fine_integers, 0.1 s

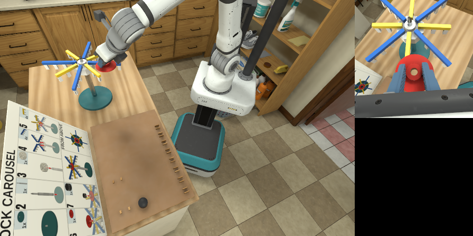R 404 -432 1163, -16 -59 -79, -96 26 -1, 29. Base. Camera 892 -51 1605, -60 -10 -80, -28 96 9
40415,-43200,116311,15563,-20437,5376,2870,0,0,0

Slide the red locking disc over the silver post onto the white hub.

39681,-48066,116337,14688,-20902,5114,12,32,0,0
